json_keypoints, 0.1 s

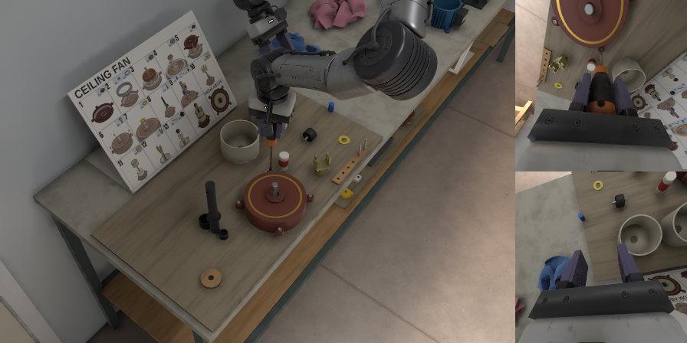R 210 4 179, -33 58 -75, 87 50 0, 50. L 330 290 206, 0 1 -100, 81 -58 0, 33. Base. Camera 615 1105 1105, -19 -60 -78, -96 30 0
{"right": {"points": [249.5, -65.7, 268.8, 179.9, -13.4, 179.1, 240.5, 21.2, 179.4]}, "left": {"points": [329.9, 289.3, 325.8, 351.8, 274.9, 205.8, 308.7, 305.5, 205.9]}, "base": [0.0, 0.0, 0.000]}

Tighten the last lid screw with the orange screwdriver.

{"right": {"points": [249.6, -65.3, 268.7, 180.0, -13.0, 179.1, 240.6, 21.6, 179.4]}, "left": {"points": [330.7, 290.2, 325.8, 340.6, 289.8, 205.8, 320.6, 292.6, 205.8]}}
